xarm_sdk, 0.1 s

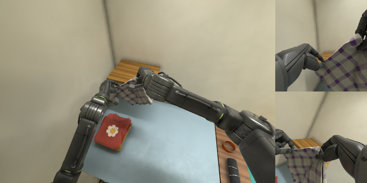R 559 44 444, 39 33 -86, 90 8 43, 0, tips 13 30 106, 18 43 106, 3 41 106, -11 39 103, -23 39 92. L 561 144 393, 67 -44 -60, -74 -44 -51, 0, tips 10 -34 104, 14 -45 105, 5 -37 54, -8 -36 48, -19 -35 43. Base. Camera 134 8 810, 69 6 -72, 9 -100 0
right.set_servo_cartesian([558.6, 44.3, 443.7, 153.2, -15.5, 103.0])
right.set_gripper_position(0)
right.move_thumb(13.4, 30.0, 105.7)
right.move_index(18.0, 43.2, 105.8)
right.move_middle(3.5, 41.3, 106.3)
right.move_ring(-10.7, 38.7, 102.6)
right.move_little(-23.1, 39.4, 92.0)
left.set_servo_cartesian([560.9, 143.7, 393.3, -139.4, -38.3, -87.3])
left.set_gripper_position(0)
left.move_thumb(10.3, -33.6, 103.9)
left.move_index(14.0, -45.1, 104.8)
left.move_middle(5.2, -37.2, 53.8)
left.move_ring(-8.2, -35.6, 48.0)
left.move_little(-18.6, -35.0, 43.5)
base.move(0.0, 0.0, 0.0)

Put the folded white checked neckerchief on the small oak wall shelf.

right.set_servo_cartesian([556.6, 45.0, 435.5, 155.0, -8.2, 105.6])
right.move_thumb(14.4, 49.0, 98.8)
right.move_index(17.2, 33.1, 101.7)
right.move_middle(3.5, 35.3, 103.3)
right.move_ring(-10.6, 38.6, 102.4)
right.move_little(-23.1, 39.2, 92.0)
left.set_servo_cartesian([554.1, 135.6, 371.5, -139.9, -46.3, -83.9])
left.move_thumb(13.4, -40.7, 101.8)
left.move_index(14.8, -39.4, 102.8)
left.move_middle(5.2, -37.2, 53.9)
left.move_ring(-8.3, -35.2, 47.4)
left.move_little(-18.0, -34.3, 43.1)
base.move(0.1, 0.1, 0.0)
